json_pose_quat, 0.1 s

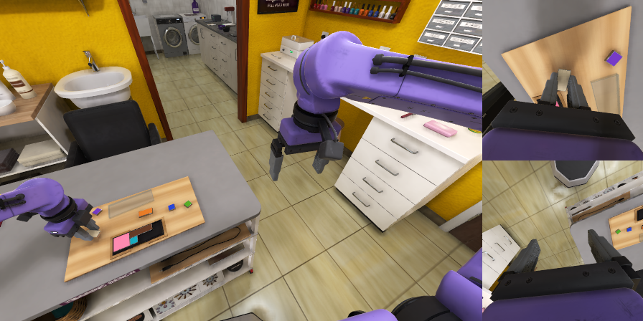R 377 -192 324, 0 0 -100, 0 100 0, 94. L 481 403 50, 0 0 -100, 97 -24 0, 23. Base. Camera 130 -16 624, 70 -14 -70, -20 -98 0
{"right": {"position": [0.377, -0.192, 0.324], "rotation": [0.000, 0.000, 1.000, 0.000], "gripper": 0.094}, "left": {"position": [0.481, 0.403, 0.050], "rotation": [0.000, 0.788, 0.616, 0.003], "gripper": 0.023}, "base": [0.000, 0.000, 0.000]}

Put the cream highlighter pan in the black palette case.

{"right": {"position": [0.378, -0.193, 0.324]}, "left": {"position": [0.468, 0.336, 0.059], "rotation": [-0.004, 0.722, 0.691, 0.000], "gripper": 0.017}}
